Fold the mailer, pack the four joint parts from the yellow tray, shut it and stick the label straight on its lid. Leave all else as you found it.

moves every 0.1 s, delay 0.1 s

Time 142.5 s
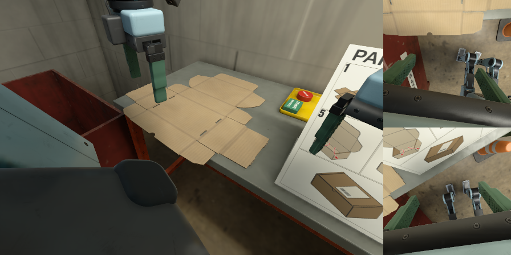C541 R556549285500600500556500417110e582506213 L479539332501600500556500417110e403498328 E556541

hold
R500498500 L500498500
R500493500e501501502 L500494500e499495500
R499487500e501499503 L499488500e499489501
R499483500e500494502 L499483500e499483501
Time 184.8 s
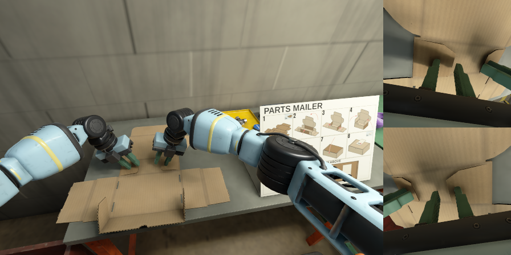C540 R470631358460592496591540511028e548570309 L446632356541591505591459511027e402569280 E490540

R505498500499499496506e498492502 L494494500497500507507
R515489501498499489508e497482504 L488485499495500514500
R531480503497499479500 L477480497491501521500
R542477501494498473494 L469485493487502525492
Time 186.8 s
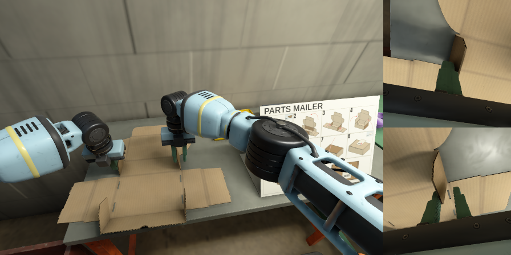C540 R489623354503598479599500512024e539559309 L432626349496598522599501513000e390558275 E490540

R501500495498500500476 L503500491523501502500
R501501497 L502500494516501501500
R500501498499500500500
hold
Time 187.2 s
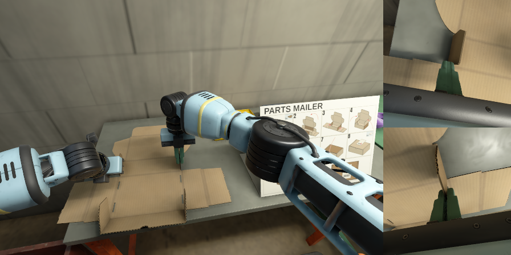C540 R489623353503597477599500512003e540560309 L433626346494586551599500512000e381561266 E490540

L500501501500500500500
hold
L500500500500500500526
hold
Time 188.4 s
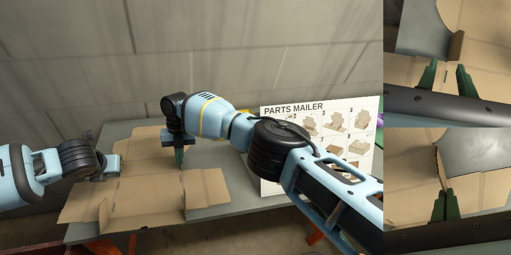C540 R489623352503598478599500512002e542560310 L433619343494587548599500512035e379557266 E490540

R502503493517500503500 L502474478489513503500
R502504492520500503500 L503484477488521505512
R502506491523500503500 L503490476488527507500
R502507490524500503500 L503493475488530508510
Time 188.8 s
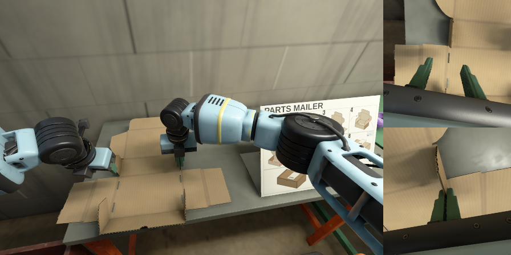C540 R490623349500600503599500512003e558558313 L434608333498594535600505492057e377549264 E490540

R502509490524500503500 L503496475488531508500
R502510491523500502500 L503498477490532508509e500490500
R502511492520500502500 L503501479493533508500
R501511494516500502500 L503503481495534507508
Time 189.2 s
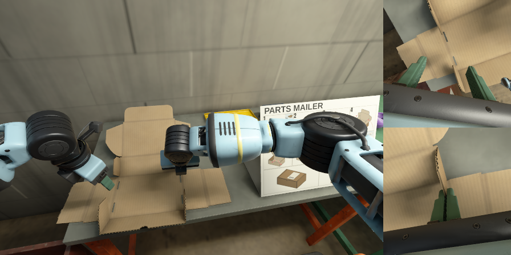C540 R490624346495592540599500512002e568558313 L435606323499598520584512448076e376546264 E490540

R501509496509500501500e501504499 L503506482497534506500
L503506483498534505508
L502507484498533505500
L502509485498531504500
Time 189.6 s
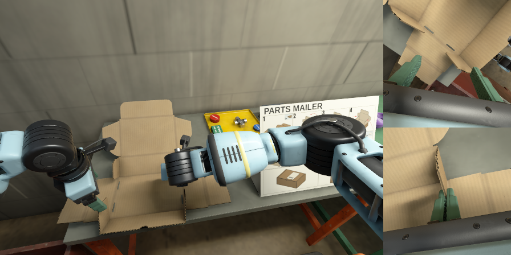C540 R490626344493583555599500512002e569560313 L437608315498599516547515413092e375545262 E490540

L502510489498523503500
L501510494499513502500
L501507498500506501500
L500503500500501500503e501498501
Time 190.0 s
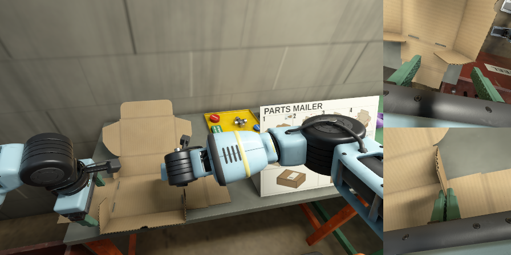C540 R490626344494583555599500512002e569560313 L438612310498599514513514402092e374547261 E490540

L500500500
L500499501500500500500
hold
hold
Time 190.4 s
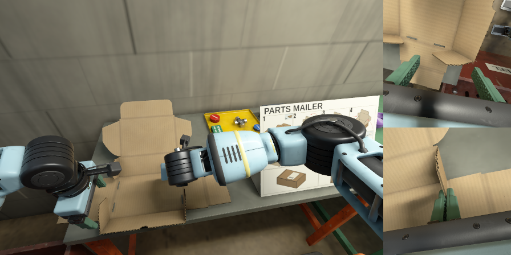C540 R490626344494583555599500512002e569560313 L438612310498599514512514402095e374546261 E490540

hold
L501513501
L502523503
L500515509
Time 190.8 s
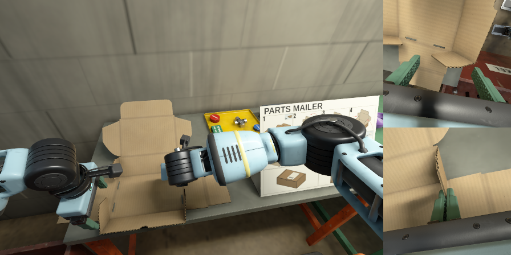C540 R490626344494583555599500512002e569560313 L438616310498599514512514402095e374547262 E490540

L498500516
L497493520
L497493523500500500500
L498497525498500500500
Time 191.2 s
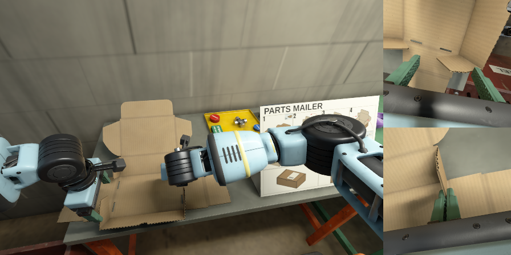C540 R490626344494583555599500512002e569560313 L437616316498599514512514402096e376548264 E490540

L497502525496500500500e511498513
L497507524495500499500e513500514
L497511521494500499500
L498514514493500499500
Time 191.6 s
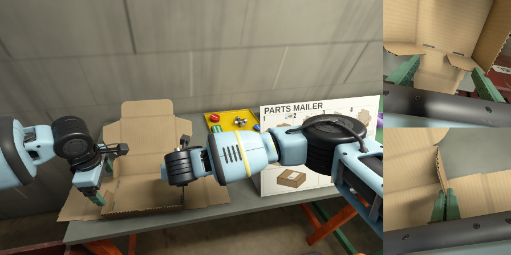C540 R490626344493583555599500512002e569560313 L436616326499600507512507401096e381547269 E490540

R500507500498500500524 L498515506493500499500
L498515501495500500500
hold
R499500503
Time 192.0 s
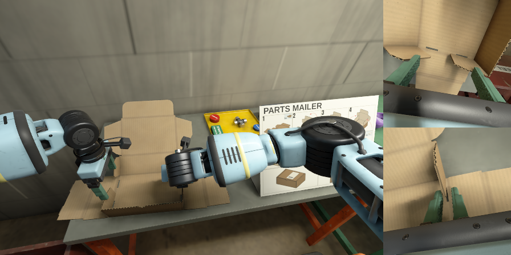C540 R490627344493584554599500512025e568561313 L436617330501600502512502401095e384549273 E490540

R500497501498499500503
R501488497493499499500
R503476493485500498512
R509465487477500498500
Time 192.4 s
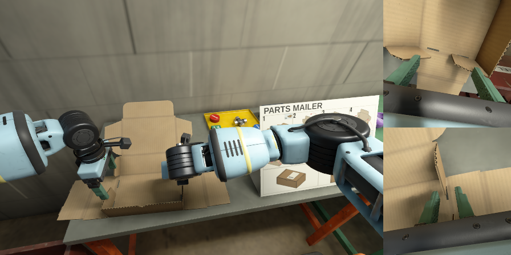C540 R491624343494588548599500513036e569559313 L436617330501600503511503401095e384549273 E490540

R516459482471500500524
R527469480473499505500e536486496
R537484481478498510525e551497490
R544500486483498510500
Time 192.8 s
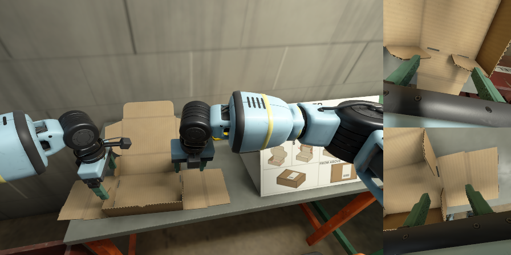C540 R500610335489599513599509513072e579552313 L437617330501600503511503401095e384549273 E490540

R547513491488499508500
R543527497493500505500
R535536502
R520533503
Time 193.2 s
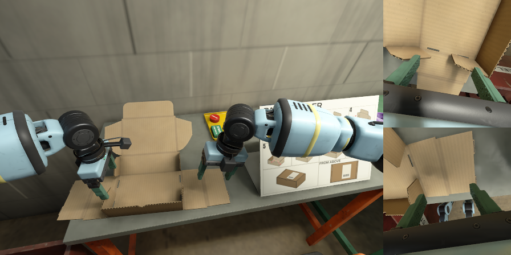C540 R519617331479598498597521512080e600556305 L436617330501600503511503401095e384549273 E490540

R507523502
R501512502
hold
hold
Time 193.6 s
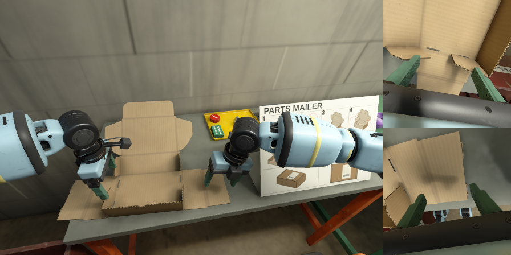C540 R522625332479598498597521512080e604561302 L436617330501600503511503401095e384549273 E490540

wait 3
R498501502
R498501503
hold
hold
R499501501
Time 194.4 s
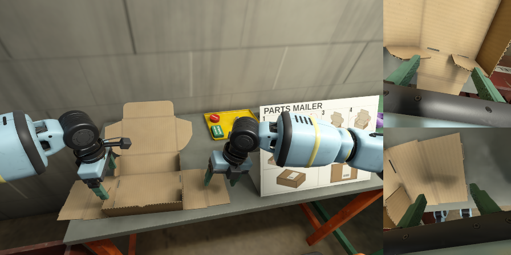C540 R522625332479598498597521512080e604561303 L436617330501600503511503401095e384549273 E490540

R498499501500500500491
R494490503e496492504
R488479507499500499483
R477470516496500496500
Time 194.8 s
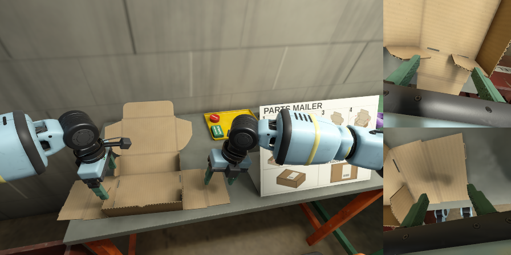C540 R520621332479598498597521512065e603560303 L436617330501600503511503401095e384549273 E490540

R467468524493500493487
R465477526492499492500 L497515496494499500500
R469489525492500491500
R471495525492500491500
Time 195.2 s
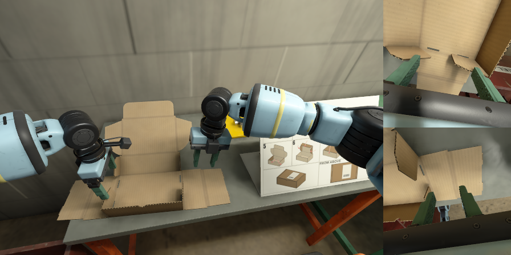C540 R508610341489599488599512511044e586554311 L436617330501600503512503401095e384549273 E490540

R472497523493500492491
R475502520495500494500
R478506518497500496500
R480508517498500496500
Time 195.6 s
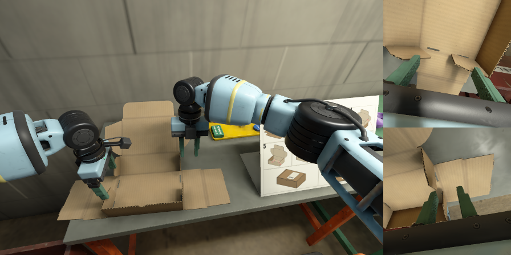C540 R497609350499598478599503510035e560552314 L436617330501600503512503401095e384549273 E490540

R482512514498500497496 L497515496496500501500
R487524507 L497513496499501501500
R493532500 L497512497502502501500
R497528498 L498509497506502502500
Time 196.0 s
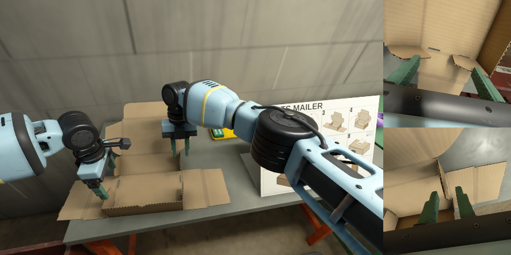C540 R490616353502597475600500510031e542554311 L436617330500600506511506401094e384548272 E490540

R499518498501500500469 L498506497509501502500
R500509498 L498505497511500502500
L498505498510500501500
R500501501 L498507498506501501500
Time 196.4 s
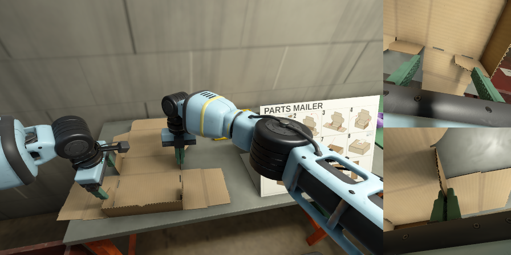C540 R490623352502597476599501510003e542559310 L436615330499598518510518402094e381548269 E490540

R500501502501501499500
R501501499507500500500e519494506
R501501497513500501500
R503502495517500501500
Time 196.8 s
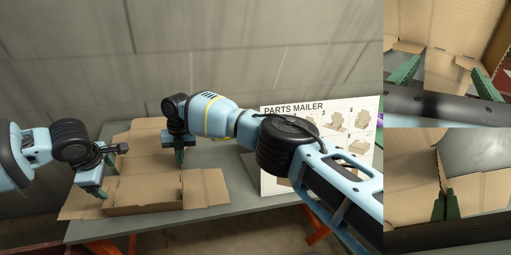C540 R490623352501598483599500510003e545558311 L436615330499598520510520403094e380548268 E490540

R503504493519501501500
R503504493522500501500
R503505492525500502500
R503506492526500502500
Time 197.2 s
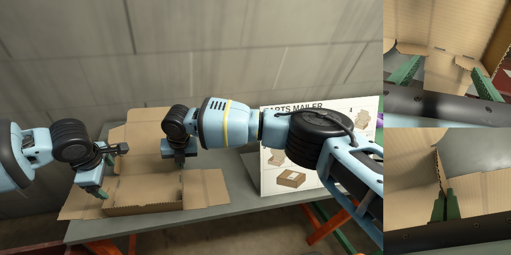C540 R490624348499599513600500510003e560556314 L436615330499598520510520403094e380548268 E490540

R503507492525500501500e513496501
R502508494522500501500e506499500
R502508495519500501500e502504500
R502507496513500501500e500505499
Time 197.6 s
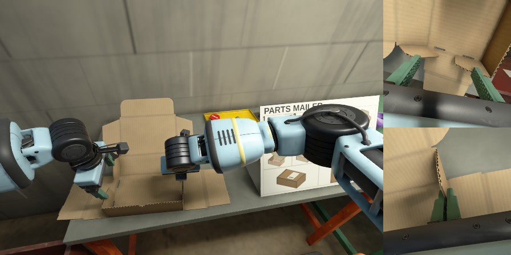C540 R490626345495588547600501510003e567555314 L436615330499598520510520403094e380548268 E490540

R502506498506500500500
hold
R501504500500501499500
hold
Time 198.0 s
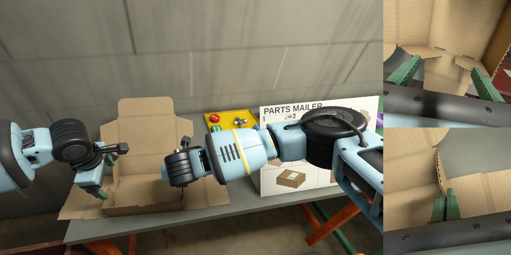C540 R490627344494583555599501510003e567556314 L436615330498598520510520403094e380548268 E490540

hold
hold
R501504501499500499524
hold
hold
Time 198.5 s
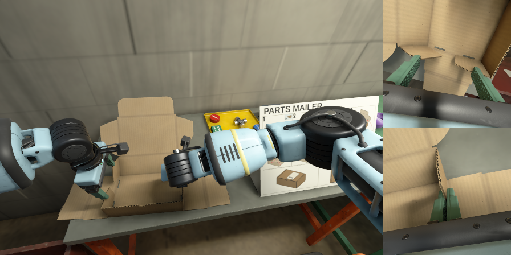C540 R491627344494584555599500510011e567556314 L436615330498598520510520403094e380548268 E490540

hold
L499509498
hold
R500499502496500500500
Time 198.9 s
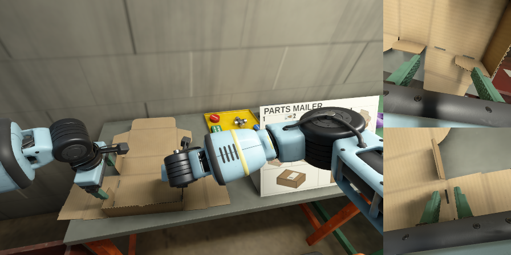C540 R491628344495584554600500510027e567556314 L436615330498598520509520403094e380548268 E490540

R500496505488501499500
R499493509479501497500
R498491513471500497500
R498490513469500497500
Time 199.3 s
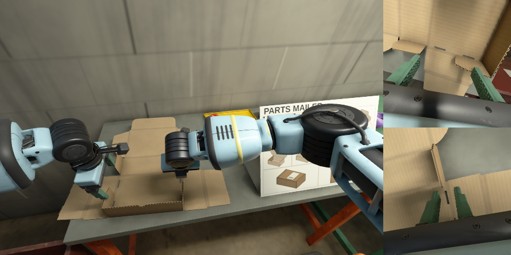C540 R491625347498594535600499509027e566554314 L436615330498598520509520403094e380548268 E490540

R498491511472500498500
R498493508476500498500
R499493508479500498500
R499494507483500499500
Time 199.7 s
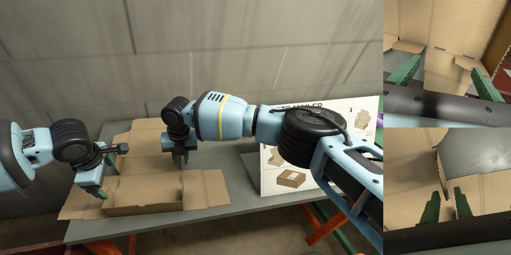C540 R490621351501600495600500509027e556555313 L436615330498598520509520403094e380548268 E490540

R499496507486500499500
R499497506488500499474
R499497503493500499500
hold
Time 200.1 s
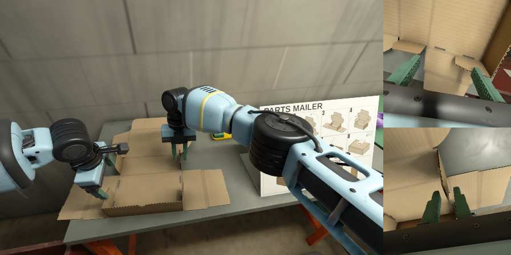C540 R490619354502597475600501509017e541556310 L436615330498598520509520403094e380548268 E490540

hold
hold
hold
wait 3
R501501500504501500500
